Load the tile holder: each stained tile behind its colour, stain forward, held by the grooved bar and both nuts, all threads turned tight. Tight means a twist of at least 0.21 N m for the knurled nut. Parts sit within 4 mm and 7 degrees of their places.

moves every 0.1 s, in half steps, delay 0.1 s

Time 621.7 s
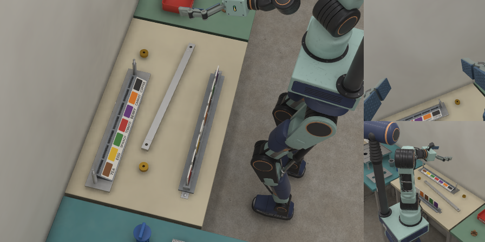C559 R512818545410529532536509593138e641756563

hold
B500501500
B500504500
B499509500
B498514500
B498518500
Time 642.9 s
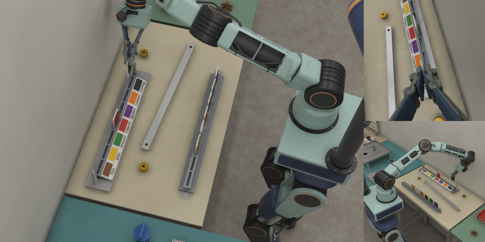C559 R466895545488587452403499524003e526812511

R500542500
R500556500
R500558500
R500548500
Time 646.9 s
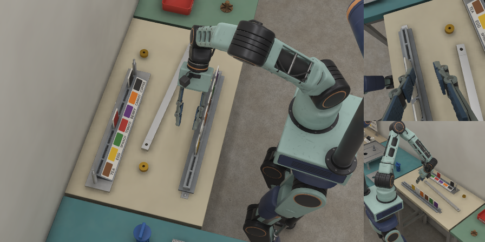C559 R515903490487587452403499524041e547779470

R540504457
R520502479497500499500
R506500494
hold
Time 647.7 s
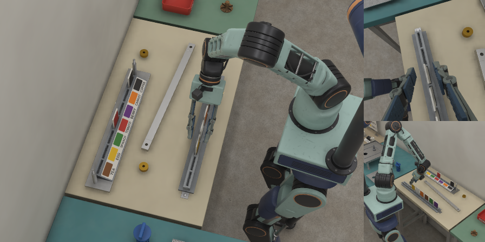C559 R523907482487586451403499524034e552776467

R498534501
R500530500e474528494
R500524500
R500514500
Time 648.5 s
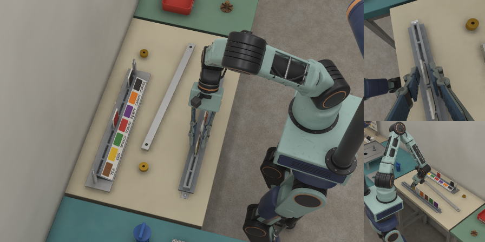C559 R522916483487586451403499524023e543784467

hold
hold
hold
hold
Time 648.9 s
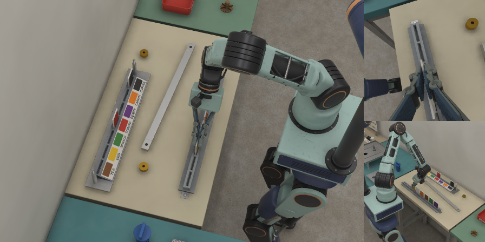C559 R523916483487586451403499524003e543784467

hold
hold
R500478500
R500452500
R500426500
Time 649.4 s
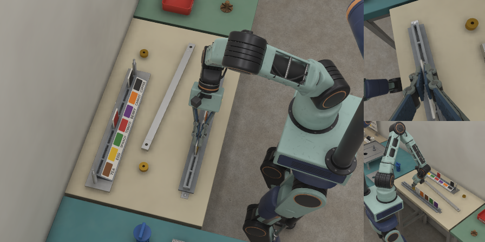C559 R522914483487586451403499524003e545782467

R495412498e574440497
R469416497499498498500
R437434494
R409464494
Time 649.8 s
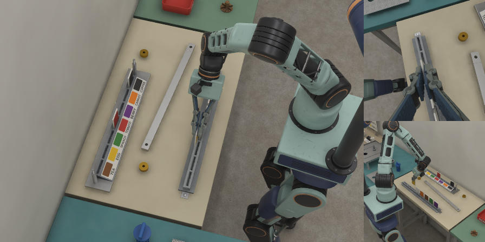C559 R520897482487586451403499524003e559771466

R395492493e457536485
R391506491e444548486
R391508491e447548491
R389506492e446550498
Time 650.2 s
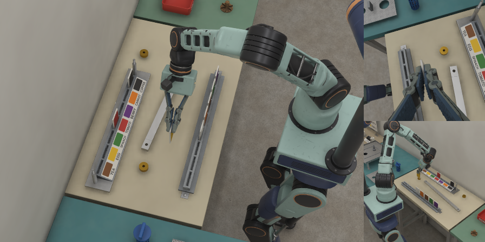C559 R499892481489587451403501523003e552777464

R388508493e448552502
R388508493e448554506
R390508493e451556512
R390508493e453558518
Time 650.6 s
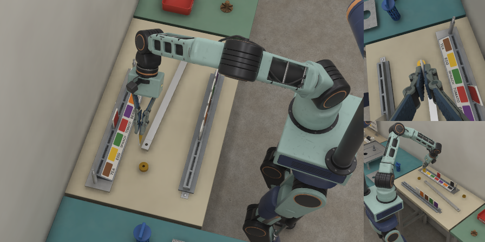C559 R475893479489587451403501523003e540789464

R395508493499502503500e455558521
R415506493
R440504495
R469502499
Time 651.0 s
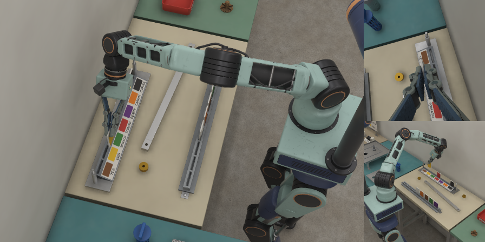C559 R453895478489587451403501523003e530801469

hold
hold
hold
R499520498
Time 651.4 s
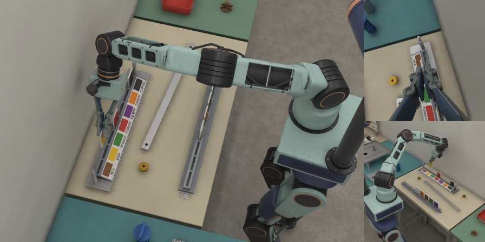C559 R450895478488586451403500524003e529803470

R497542499
R498558501
R500560500
R502546499e492526493
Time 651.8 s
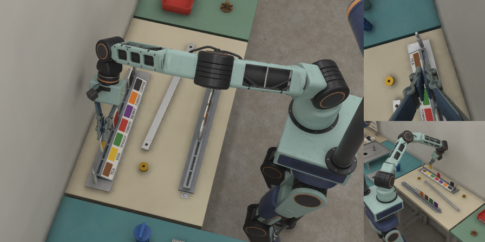C559 R449903477488586451403500524003e527807471

R500530500
R500522500
R500520500
R501522502
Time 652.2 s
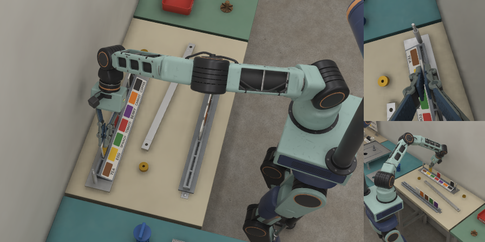C559 R449911477488586451403500524003e525811470

R501524502
R500516500
hold
hold
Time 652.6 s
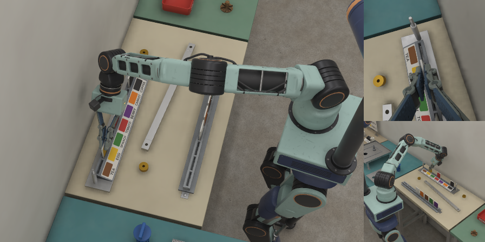C559 R449915477488586451403500524003e524814471

hold
R500500500500500500522
hold
hold
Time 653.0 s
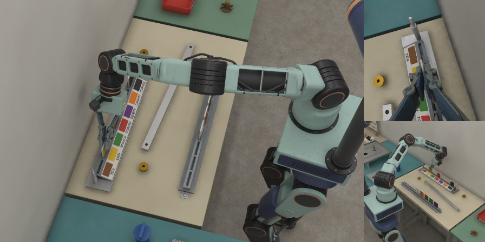C559 R449915477488586451403500524004e524814471

hold
hold
hold
hold
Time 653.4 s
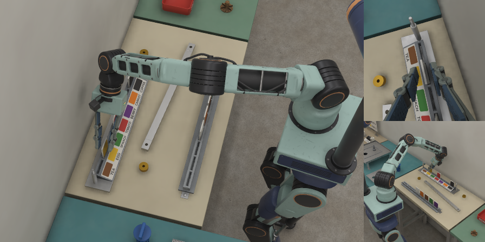C559 R449915477488586451403500524028e524814471

hold
hold
R500472500500500500513
R505442502
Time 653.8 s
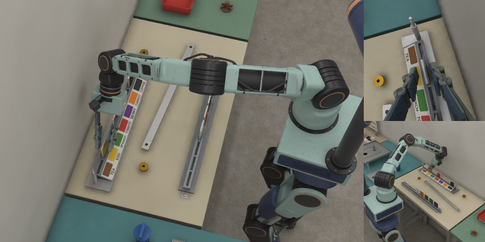C559 R449915477488586451403500524028e524814471

R527424510e525446488
R553430520
R578460532
R596488540
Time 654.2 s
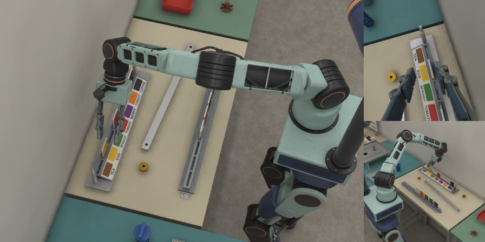C559 R455901479487586451403499524041e529803469

R604504542
R606508541e526462501
R605508544e524468502
R604508542e521470509
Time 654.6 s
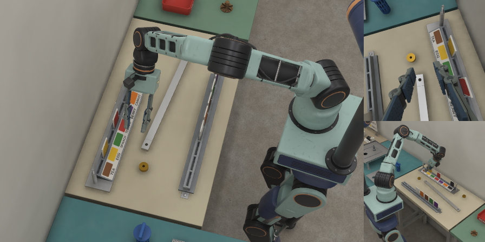C559 R477900488486586451403499524041e536791469

R603508543
R603508543502500496500
R604508545
R604508542502498499500e511482524
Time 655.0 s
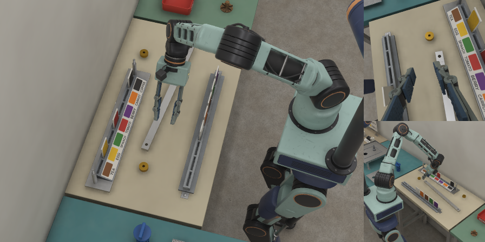C559 R499902498487586452403499525041e541785472

R603506543e508488526
R599506540
R579506533
R555504524
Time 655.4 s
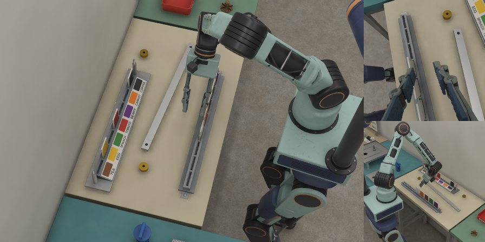C559 R522903506487587452403498524041e544781479

R528504514
hold
hold
hold
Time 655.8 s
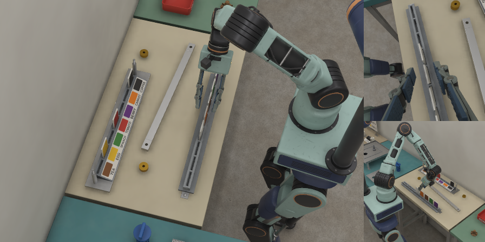C559 R529904510487587452403499524041e544780482

R500520500502500499482
R501540502
R501544502e466536510
R499536503e472532507
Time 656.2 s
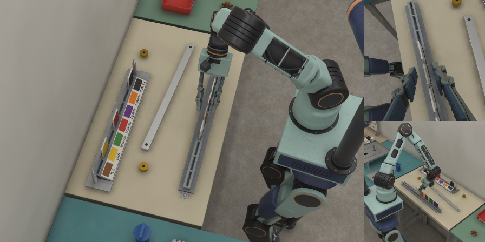C559 R529908510488587453403499524028e541783483

R500530500500500500500e482524508
R500524500
R501514502
hold
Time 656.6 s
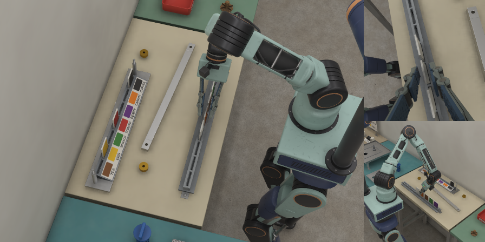C559 R529915510488587452403500524023e536788485

R500500500
R500500500500500500477
hold
hold
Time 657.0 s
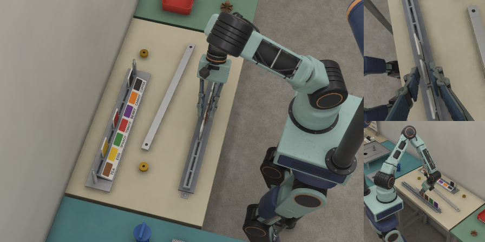C559 R530916510488587452403500524023e536789485

hold
hold
hold
hold
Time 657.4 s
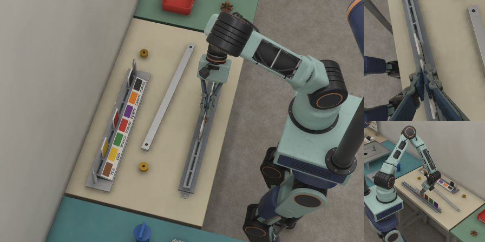C559 R530916510488587452403500524003e536789485

hold
R500478500
R500454500
R499430498
